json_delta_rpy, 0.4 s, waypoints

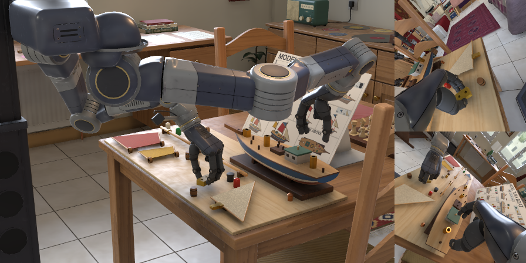R 614 -207 176, 2 -2 -100, 1 100 -2, 63, tips 15 8 124, 24 86 125, 6 85 125, -10 40 66, -22 39 60. L 402 -28 38, 0 0 -100, -39 92 0, 19, tips 15 -30 124, 24 -64 125, 7 -64 125, -10 -41 57, -22 -41 52. Base. Camera -359 -1230 651, 50 81 -32, 85 -52 -1

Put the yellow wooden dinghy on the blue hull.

{"right": {"position": {"x": 0.5, "y": 0.1, "z": 0.1}, "rotation": {"roll": -0.1, "pitch": 0.0, "yaw": 0.0}, "thumb": {"thumb_x": 0.2, "thumb_y": 0.0, "thumb_z": 0.0}, "index": {"index_x": 0.0, "index_y": -0.6, "index_z": 0.0}, "middle": {"middle_x": 0.0, "middle_y": 0.2, "middle_z": 0.0}, "ring": {"ring_x": -0.1, "ring_y": 0.4, "ring_z": -0.1}, "little": {"little_x": 0.3, "little_y": 0.0, "little_z": 0.0}}, "left": {"position": {"x": 35.1, "y": -16.1, "z": 44.1}, "rotation": {"roll": 0.1, "pitch": 0.0, "yaw": 14.0}, "grip": 0.05, "thumb": {"thumb_x": 1.2, "thumb_y": -16.7, "thumb_z": -4.9}, "index": {"index_x": -1.1, "index_y": 7.7, "index_z": -2.3}, "middle": {"middle_x": -0.9, "middle_y": 8.7, "middle_z": -4.0}, "ring": {"ring_x": -0.8, "ring_y": -1.8, "ring_z": -1.3}, "little": {"little_x": 0.0, "little_y": -0.9, "little_z": -1.9}}}
